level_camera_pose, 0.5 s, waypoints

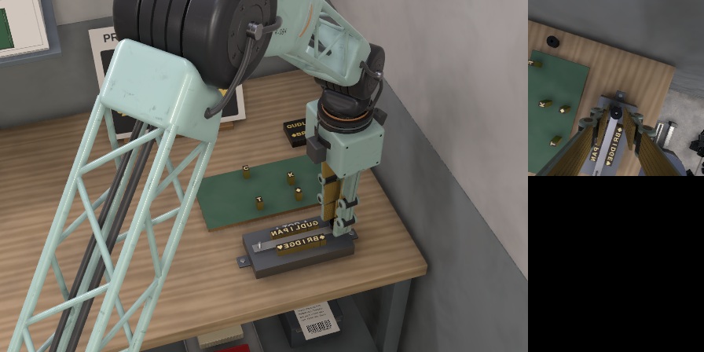R 117 1012 920, 0 100 0, 45 0 -89, 31. Base. Camera 1077, -1 70 71, 100 1 0
R529753480500600500545500411031 B500500500

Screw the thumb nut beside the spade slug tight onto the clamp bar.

R530753480499600500596501473031
